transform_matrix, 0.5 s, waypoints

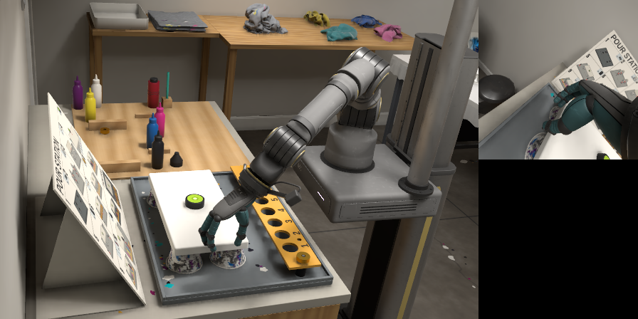R 506 395 101, 0 0 -100, 99 13 0, 39, tips 12 13 105, 18 65 105, 4 65 106. Base. Camera 776 1263 741, -27 -85 -45, -96 26 10
matrix: -0.128 0.992 -0.005 0.506 0.992 0.128 0.000 0.395 0.000 -0.005 -1.000 0.101; gripper: 0.039; thumb: 0.012 0.013 0.105; index: 0.018 0.065 0.105; middle: 0.004 0.065 0.106
base: 0.000 0.000 0.000

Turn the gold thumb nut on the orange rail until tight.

matrix: -0.039 0.999 -0.001 0.527 0.999 0.039 0.006 0.392 0.006 0.000 -1.000 0.077; gripper: 0.040
